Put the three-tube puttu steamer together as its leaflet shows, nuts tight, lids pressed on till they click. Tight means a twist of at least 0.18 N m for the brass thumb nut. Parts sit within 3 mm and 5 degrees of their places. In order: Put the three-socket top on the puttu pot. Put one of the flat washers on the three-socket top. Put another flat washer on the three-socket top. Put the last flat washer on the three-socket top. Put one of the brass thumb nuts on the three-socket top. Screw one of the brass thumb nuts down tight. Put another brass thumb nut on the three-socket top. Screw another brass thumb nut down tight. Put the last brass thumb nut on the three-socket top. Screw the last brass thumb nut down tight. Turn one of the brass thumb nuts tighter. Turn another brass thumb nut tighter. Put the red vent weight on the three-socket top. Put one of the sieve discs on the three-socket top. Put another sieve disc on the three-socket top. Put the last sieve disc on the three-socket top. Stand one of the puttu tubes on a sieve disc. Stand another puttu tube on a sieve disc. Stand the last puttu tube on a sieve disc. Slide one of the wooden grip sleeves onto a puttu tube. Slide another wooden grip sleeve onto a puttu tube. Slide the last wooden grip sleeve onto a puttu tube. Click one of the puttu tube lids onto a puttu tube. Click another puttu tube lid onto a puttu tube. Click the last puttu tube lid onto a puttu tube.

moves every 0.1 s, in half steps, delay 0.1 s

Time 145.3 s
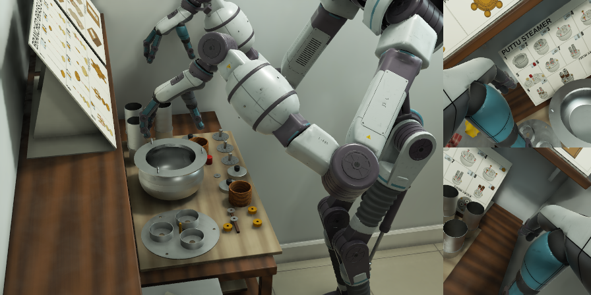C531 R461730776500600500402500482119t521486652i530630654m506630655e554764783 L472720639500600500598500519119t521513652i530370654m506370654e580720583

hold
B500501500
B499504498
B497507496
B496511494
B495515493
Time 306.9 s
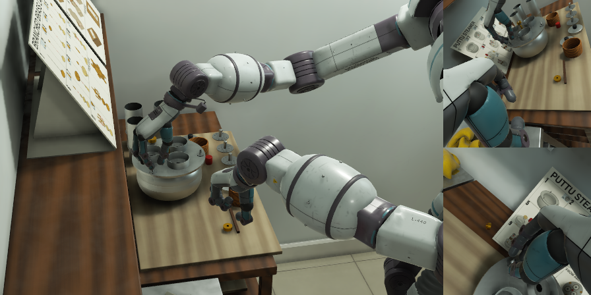C531 R457754649500600502414501449010t521543653i534573655m509574655e567721730 L509744571500600500566500425018t524468633i525415635m509445593e612695478

R497502503496412500500e471456496
R496506505496412498500e461442484
R497506503496454498500e481478480
R498506499498520499500e512524497
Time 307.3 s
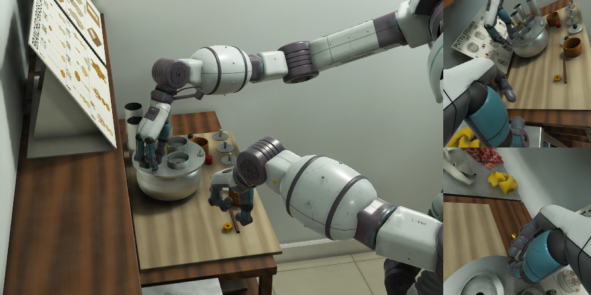C531 R456755649499600501457501410010t521543653i534573655m509574655e561712728 L509744571500600500566500425018t524468633i525415635m509445593e612695478

R503512497499570497500
R504502500500586500500
R503498497499588502500
R502500496501590503500
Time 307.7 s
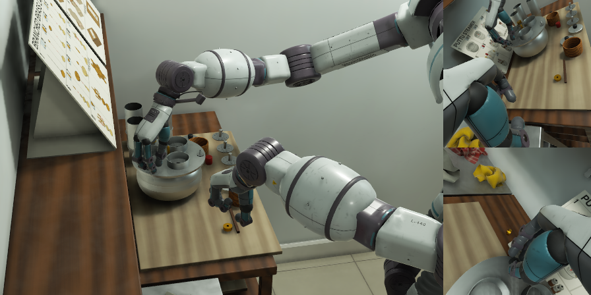C531 R457756649501600500422501437010t521543653i534573655m509574655e567720731 L509744571500600500566500425018t524468633i525415635m509445593e612695478

R500504496502596501500
R498500495502602501500
R501498494504610502500
R501492494504620500500
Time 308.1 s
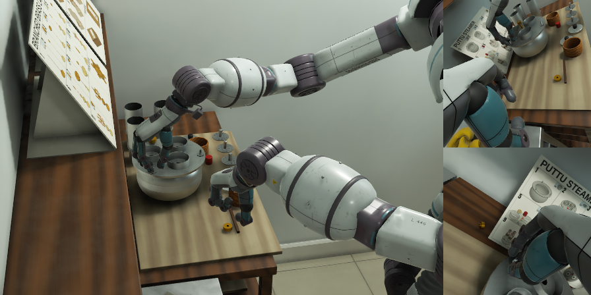C531 R456756649501600498400501499010t521543653i534573655m509574655e568727721 L509744571500600500566500425018t524468633i525415635m509445593e611695478

R501490494504586500500
R500490496504504502500
R500492504505432502500
R502494510502400501500
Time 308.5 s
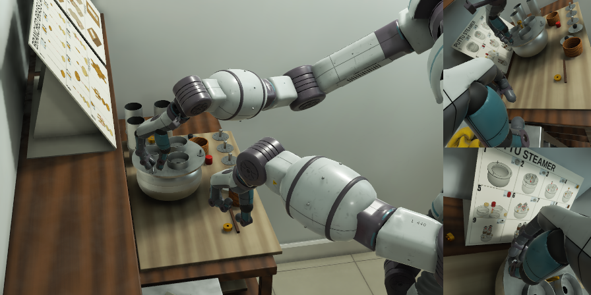C531 R457754647501600499405501532010t521543653i534573655m509574655e567727716 L509744571500600500566500425018t524468633i525415635m509445593e611695478

R500494509500394500500
R498496505497396501500
R497498501496400500500
R497498501494406499500
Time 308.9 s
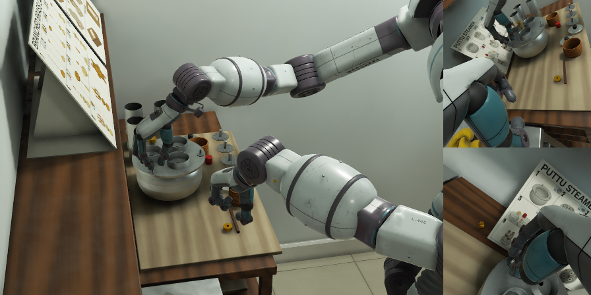C531 R457754649500600502407501462010t521543653i534573655m509574655e568723728 L509744572500600500566500425018t524468633i525415635m509445593e612695478

R497500503496408498500
R496502505496410498500
R497504503496414498500e464458473
R498506499496466500500e485478495
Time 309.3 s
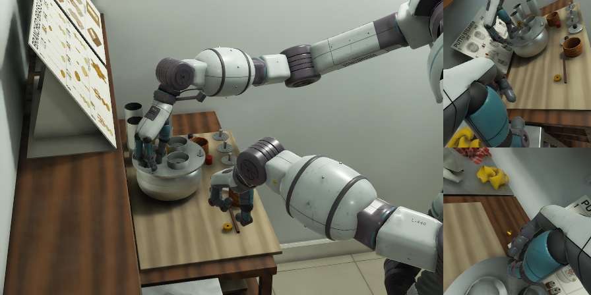C531 R456754649500600502448501415010t521543653i534573655m509574655e562715727 L509744571500600500566500425018t524468633i525415635m509445593e611695478

R499506497498530499500
R503508499498574499500
R504504500500586500500
R503500497500588500500
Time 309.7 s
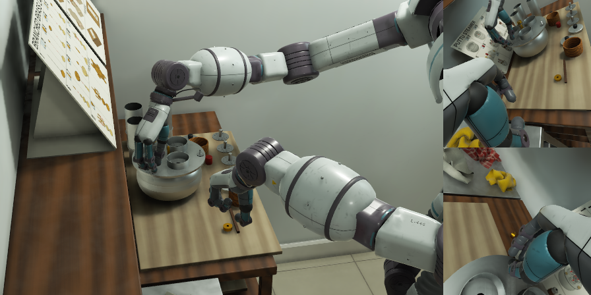C531 R456756649500600500431501427010t521543653i534573655m509574655e566718731 L509744571500600500566500425018t524468633i525415635m509445593e612695478

R501500494502588501500
R501502494501594503500
R501502494502602501500
R500496496502612501500
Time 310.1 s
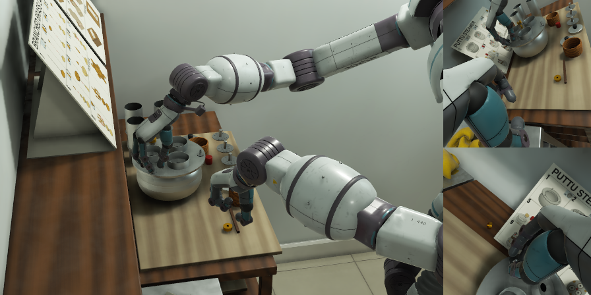C531 R457756649501600499402501482010t521543653i534573655m509574655e568725726 L509744571500600500566500425018t524468633i525415635m509445593e611695478

R498492495504620500500
R498488495505574502500
R500488496505482502500e496488518
R502492505504412502500e513492577
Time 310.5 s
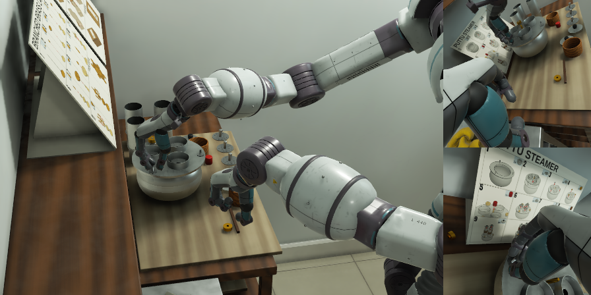C531 R456755647500600499409501541010t521543653i534573655m509574655e566726715 L509744571500600500566500425018t524468633i525415635m509445593e611695478

R501492512500394500500e518492581
R501496507497400501500e512486565
R499496502497406501500
R498498499496408498500
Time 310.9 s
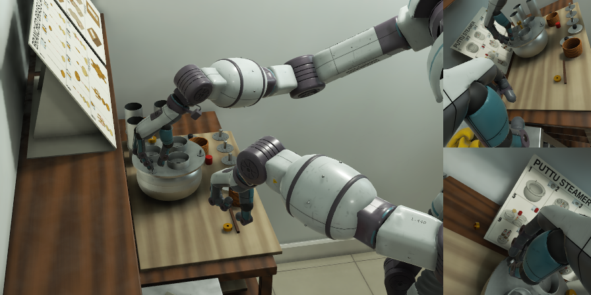C531 R457754649500600502404500473010t521543653i534573655m509574655e568723728 L509743572500600500566500425018t524468633i525415635m509445593e612695478

R497500501496410498500
R497500503496410498500
R496504505496410498500
R495504502496416500500
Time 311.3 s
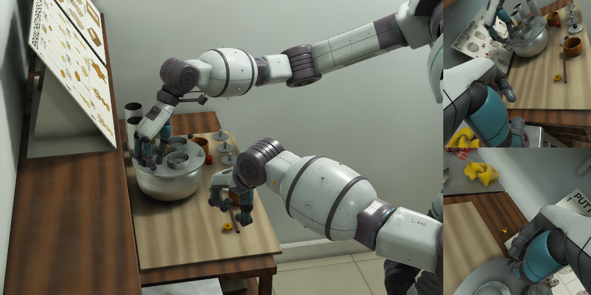C531 R457754649500600502438501422010t521543653i534573655m509574655e563716729 L509744571500600500566500425018t524468633i525415635m509445593e612695478

R496504498496446500500
R499502497496478498500
R501500498499496497500
hold
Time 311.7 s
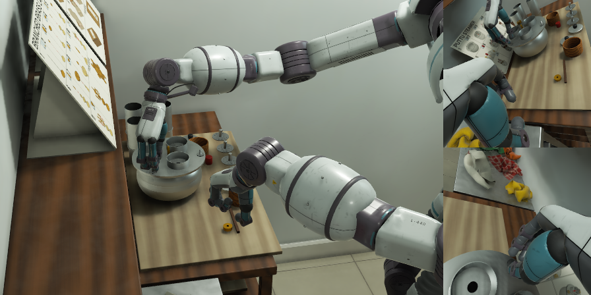C531 R456755649500600500465500406010t521543653i534573655m509574655e561713725 L509744571500600500566500425018t524468633i525415635m509445593e611695478

R500498500
hold
R501500498500506500500
R501504498500534500500e519528511
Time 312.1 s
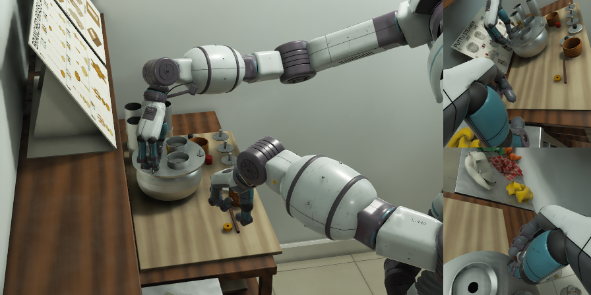C531 R456755649500600500465500406010t521543653i534573655m509574655e561713725 L509744571500600500566500425018t524468633i525415635m509445593e612695478

R502508496500566500500
R504510495500584500500
R503504497502588501500
R503502497502588501500
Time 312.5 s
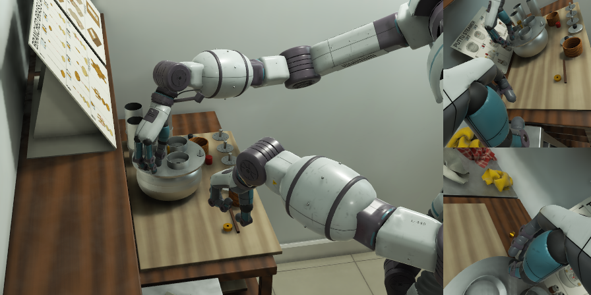C531 R456756649501600500428501430010t521543653i534573655m509574655e567721729 L509744571500600500566500425018t524468633i525415635m509445593e612695478

R502502495502590501500
R501500494502598501500
R499500493504604502500
R499496493504614502500
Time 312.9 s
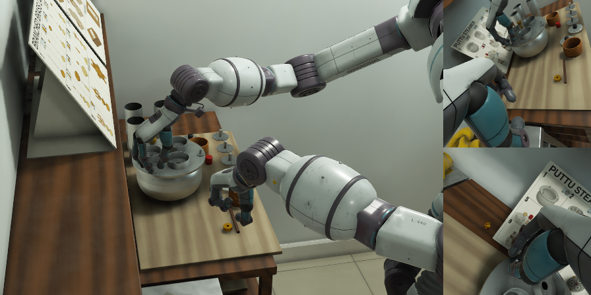C531 R457756648501600499401501488010t521543653i534573655m509574655e569727722 L509744571500600500566500425018t524468633i525415635m509445593e611695478

R499492493504616502500
R500488496504548502500
R500488500505454502500e502490543
R502492510504398502500e511482597
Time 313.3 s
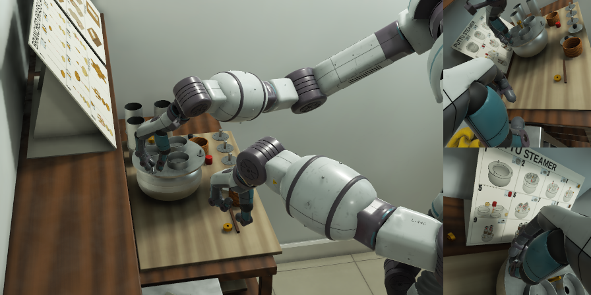C531 R456755647501600499407501537010t521543653i534573655m509574655e567729713 L509744571500600500566500425018t524468633i525415635m509445593e611695478

R501494512500388500500
R501496507498392499500
R499498502496400500500
R497498501496404500500
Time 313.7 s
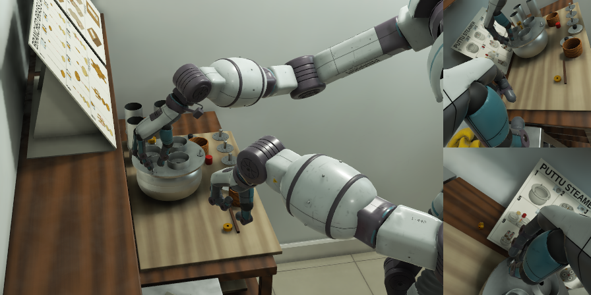C531 R457754649500600502407501464010t521543653i534573655m509574655e568723728 L509744572500600500566500425018t524468633i525415635m509445593e612695478

R497500503496408498500
R497504503496410498500e466450498
R497506503496412498500e460442486
R497506503496460500500e483484484
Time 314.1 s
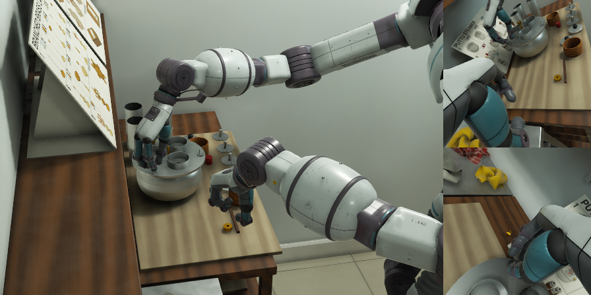C531 R456755648499600502446501416010t521543653i534573655m509574655e562714728 L509744571500600500566500425018t524468633i525415635m509445593e611695478

R498504499496526498500
R505510498499572497500e535548516
R503504499500588500500
R503502497500590500500
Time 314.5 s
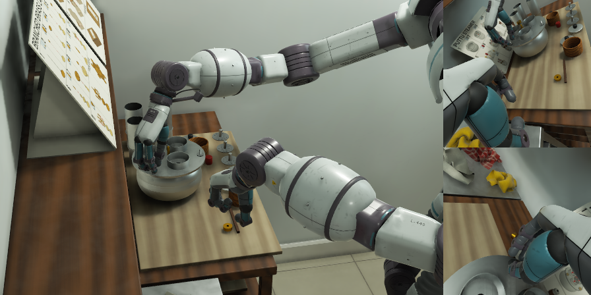C531 R456756649501600501432501427010t521543653i534573655m509574655e566720729 L509744571500600500566500425018t524468633i525415635m509445593e612695478

R502500495502590501500
R501500494504594502500
R502502492504602502500
R499498493504612502500
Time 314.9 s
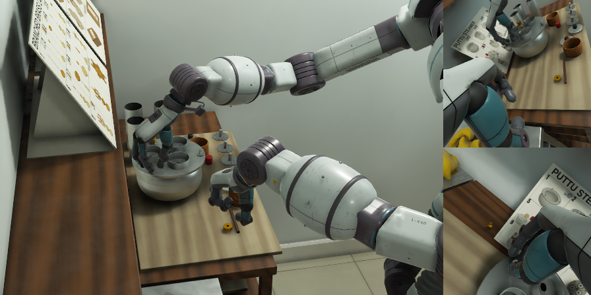C531 R457756648501600500402501482010t521543653i534573655m509574655e569727723 L509744571500600500566500425018t524468633i525415635m509445593e611695478

R499492493504620502500
R500490496504578502500
R501490498504496502500
R499492506504428502500
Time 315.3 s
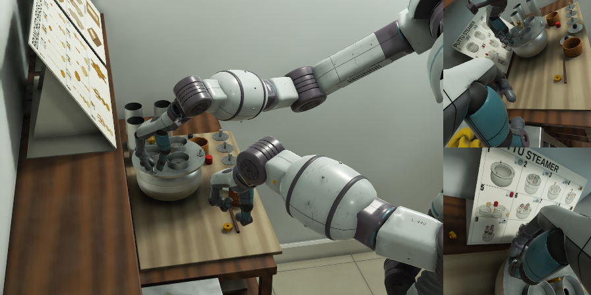C531 R457755647500600498410501543010t521543653i534573655m509574655e567729711 L509744571500600500566500425018t524468633i525415635m509445593e611695478

R500492509502398501500
R501494507500392500500
R501498503498396499500
R498500499496402500500
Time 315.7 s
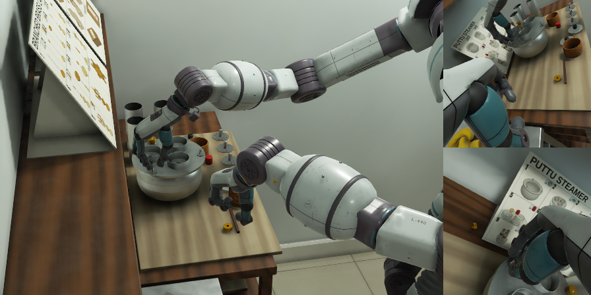C531 R457754649500600502403501477010t521543653i534573655m509574655e568725726 L509743572500600500566500425018t524468633i525415635m509445593e612695478

R496500500496406500500
R496500505496408500500
R497504503496410498500
R497506501496418498500e463452479
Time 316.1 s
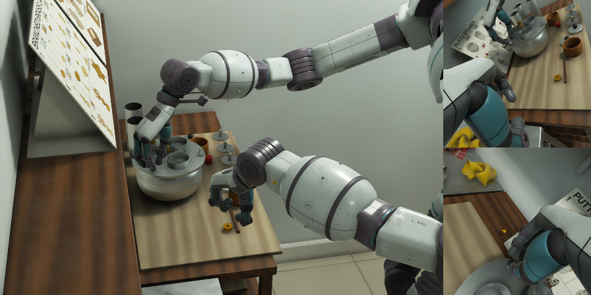C531 R456754649499600502437501423010t521543653i534573655m509574655e564718728 L509744571500600500566500425018t524468633i525415635m509445593e611695478

R498506499496472498500
R500506500498538499500
R505510498499578497500
R505502498500588500500
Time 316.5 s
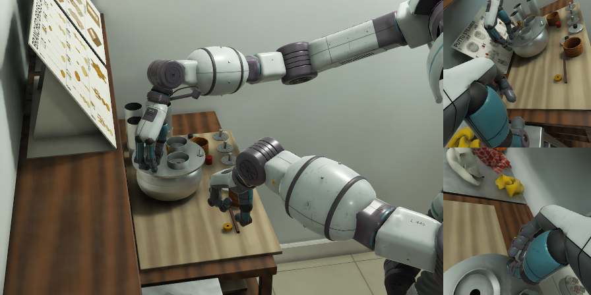C531 R456756649500600501441501419010t521543653i534573655m509574655e565718730 L509744571500600500566500425018t524468633i525415635m509445593e611695478

R502500495499590502500
R501502494501590503500
R501502494502596501500
R500498496502604501500
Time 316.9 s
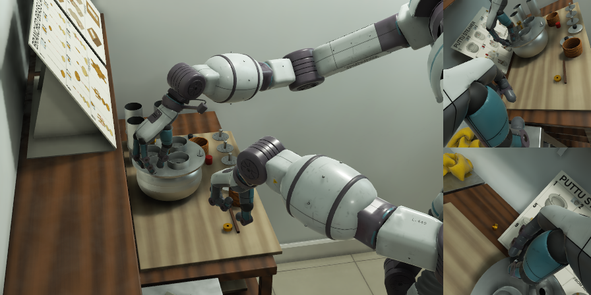C531 R457757648501600500405501469010t521543653i534573655m509574655e568724727 L509744571500600500566500425018t524468633i525415635m509445593e612695478

R501496494502614501500
R499492493504620500500
R499490493504564500500
R500490496505480502500
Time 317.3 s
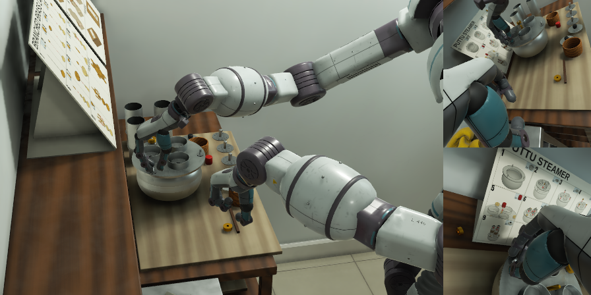C531 R457755647501600498410502544010t521543653i534573655m509574655e566727710 L509744571500600500566500425018t524468633i525415635m509445593e612695478

R501492507504422502500
R502494510500400500500
R500496509498394499500
R500500504497396501500
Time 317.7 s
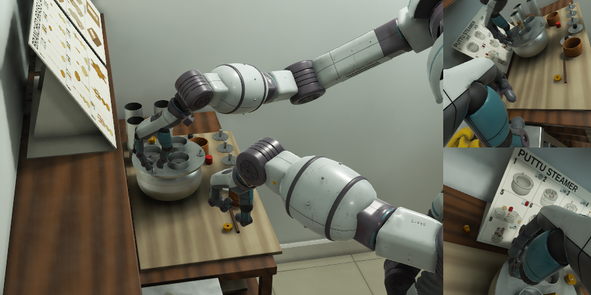C531 R457754648501600501400501493010t521543653i534573655m509574655e568725724 L509743572500600500566500425018t524468633i525415635m509445593e612695478

R497498501496402500500
R497498501496406498500
R497500503496408498500
R497502503496410500500
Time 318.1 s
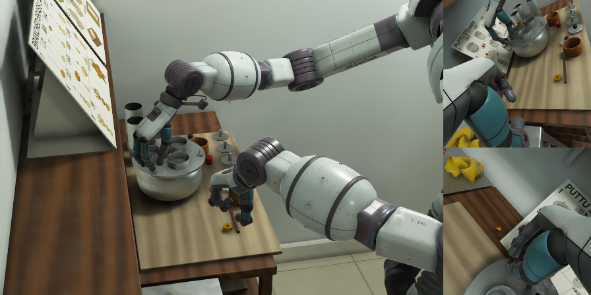C531 R457754648500600502426501432010t521543653i534573655m509574655e565718729 L509744571500600500566500425018t524468633i525415635m509445593e612695478

R497506501496416498500
R496502498496446498500
hold
R501500498498496499500
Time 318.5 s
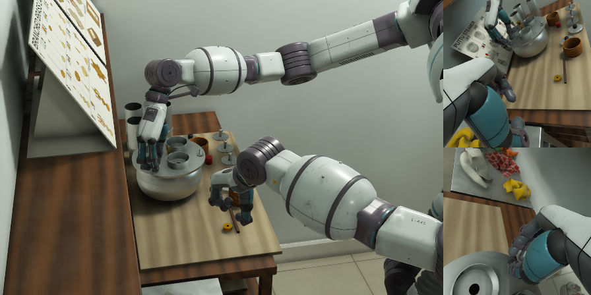C531 R456755649499600500465500406010t521543653i534573655m509574655e561714724 L509744571500600500566500425018t524468633i525415635m509445593e611695478

hold
hold
R500504500501534498500e520526509
R501510498501568498500
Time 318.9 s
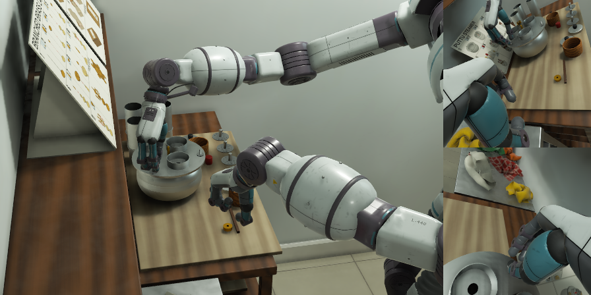C531 R456755649500600500464500407010t521543653i534573655m509574655e562715725 L509744571500600500566500425018t524468633i525415635m509445593e612695478

R505512498500586500500
R503502497501588503500
R504500495502590501500
R502500495502592501500
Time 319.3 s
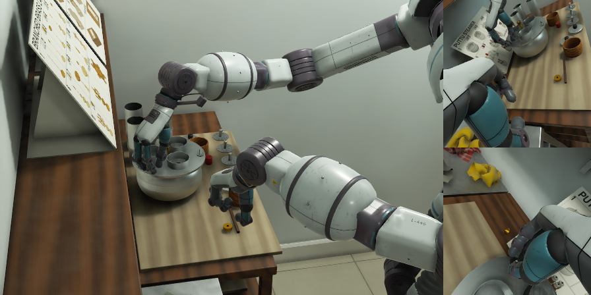C531 R456756649501600500418501442010t521543653i534573655m509574655e568724728 L509744571500600500566500425018t524468633i525415635m509445593e612695478

R502502492502598501500
R499500493504604502500
R499496493504612502500
R498490495504616502500
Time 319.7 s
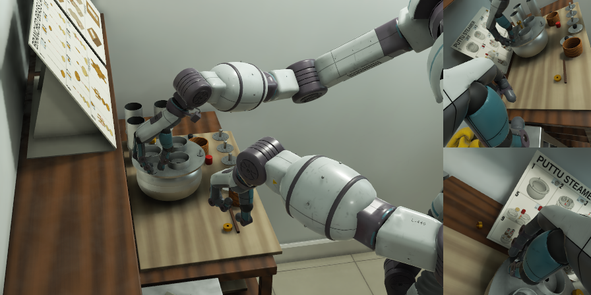C531 R457757648501600499400501507010t521543653i534573655m509574655e569730716 L509744571500600500566500425018t524468633i525415635m509445593e611695478

R500488496504548502500
R502488496505454502500e501490540
R501492507504398502500e509484596
R501494512500388500500e508476594
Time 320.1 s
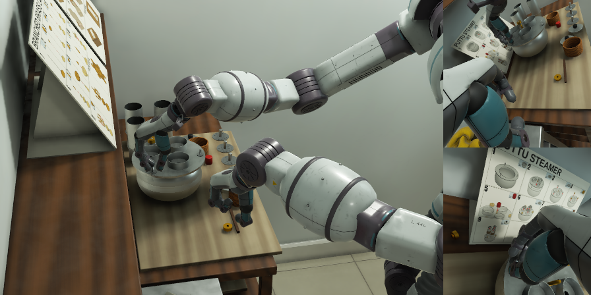C531 R457755647500600501402500519010t521543653i534573655m509574655e568728717 L509744571500600501566501425018t524468633i525415635m509445593e612695478

R500496509498392499500
R498496504496400500500
R498498499496406500500
R497502501496408500500
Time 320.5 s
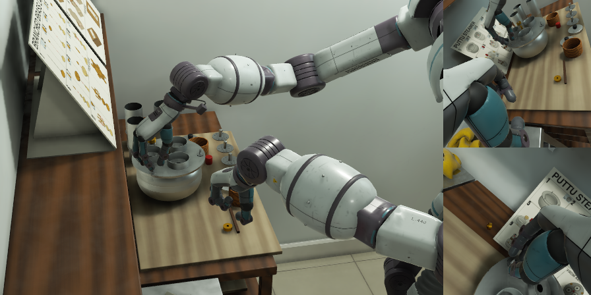C531 R457754648500600502414501449010t521543653i534573655m509574655e567723728 L509744571500600500566500425018t524468633i525415635m509445593e612695478

R497502503496408498500e466450498
R497506503496412498500e457434489
R496504500496460498500e474452504
R498504499498524499500
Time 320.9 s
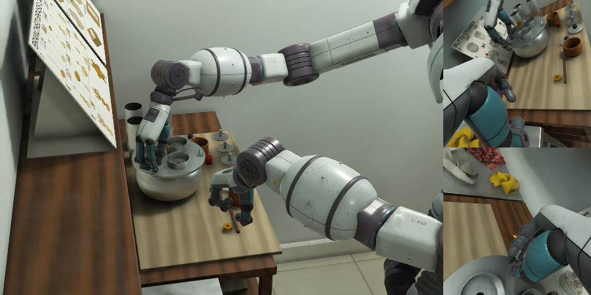C531 R456756649499600501458501409010t521543653i534573655m509574655e561712728 L509744571500600500566500425018t524468633i525415635m509445593e612694478

R504510500498570499500
R505504498500584500500
R503500499499586502500
R500498496501586503500
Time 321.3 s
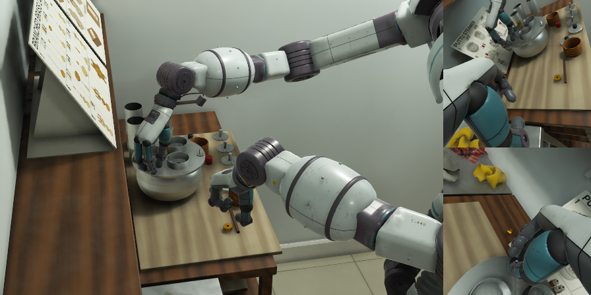C531 R457757649501600501422501437010t521543653i534573655m509574655e566717733 L509744571500600500566500425018t524468633i525415635m509445593e612695478

R500502496502590501500
R499498493502596501500
R501498494502604501500e489522429
R501494494504616502500
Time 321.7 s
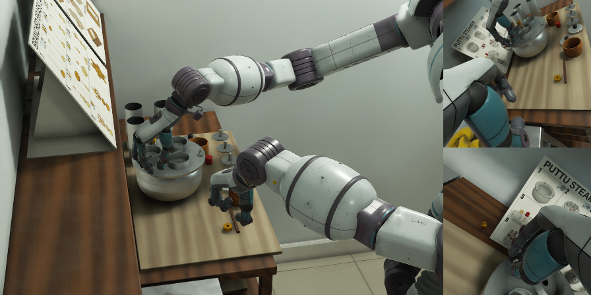C531 R457757648501600499400501496010t521543653i534573655m509574655e566723725 L509744571500600500566500425018t524468633i525415635m509445593e611695478

R498488495505600502500
R500488496504526500500e488494473
R500490500504450500500e504490544
R500492509502410501500e519494575
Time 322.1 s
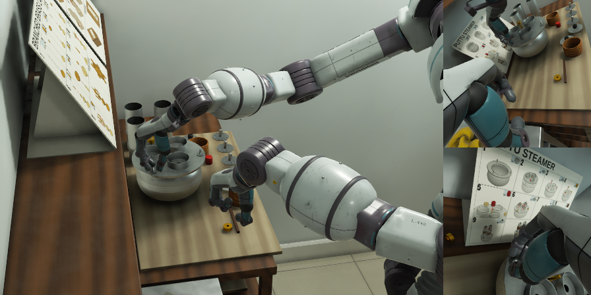C531 R457755647501600499407501537010t521543653i534573655m509574655e564723718 L509744571500600500566500425018t524468633i525415635m509445593e611695478

R501494507499398502500
R501496507497394501500
R499498502498400499500
R497498503498406499500
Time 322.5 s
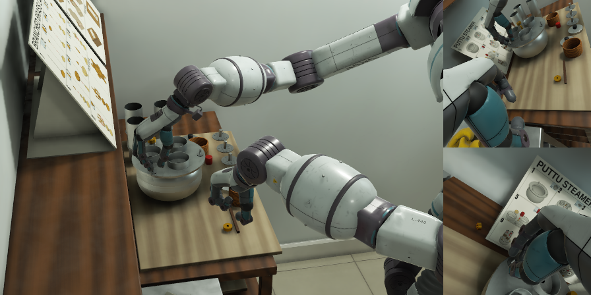C531 R457755648500600502405501468010t521543653i534573655m509574655e567720731 L509744572500600500566500425018t524468633i525415635m509445593e612695478

R495498502496410500500
R496502505496412500500
R497504503496414498500
R498506499496434498500
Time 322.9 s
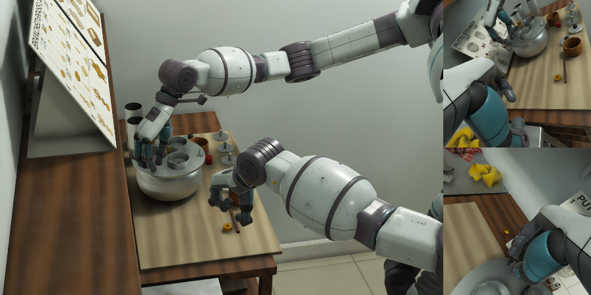C531 R456755649499600502441501419010t521543653i534573655m509574655e563714730 L509744571500600500566500425018t524468633i525415635m509445593e612695478

R499506497496494498500e503520479
R502508496499552497500e528546506
R504506500501582498500e536548518
R503498499502588501500
